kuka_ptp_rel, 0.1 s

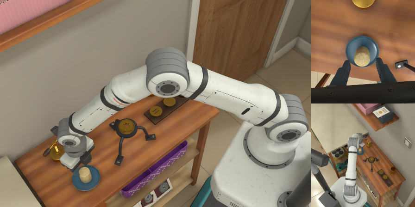R joints -35 53 86 0 41 36, 562 355 94, 1 0 -100, 0 -100 0, 52. Torso joints 528. Base. Camera 55 685 1221, 32 -49 -81, -84 -55 1

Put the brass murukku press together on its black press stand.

PTP_REL {A1 -0.08, A2 0.98, A3 0.00, A4 0.01, A5 -1.02, A6 0.08}
